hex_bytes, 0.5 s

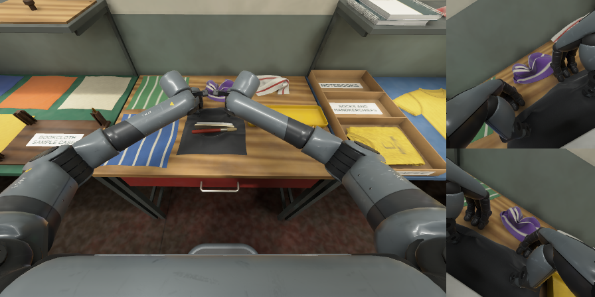R 26 507 564, -14 99 0, 0 0 100, 40, tips 17 19 124, 26 74 125, 6 78 124, -15 75 121. L -106 506 566, 14 99 1, 0 1 -100, 37, tips 16 -20 124, 26 -73 125, 6 -74 125, -15 -74 121. Base. Head 0 55. Camera 1304, 0 82 57, 100 0 0

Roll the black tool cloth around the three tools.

8038117EF8008008008848008008008008008008007DA8028008008008027F27E78008008008AB8008008008008008008008057FF800800800800800800800800
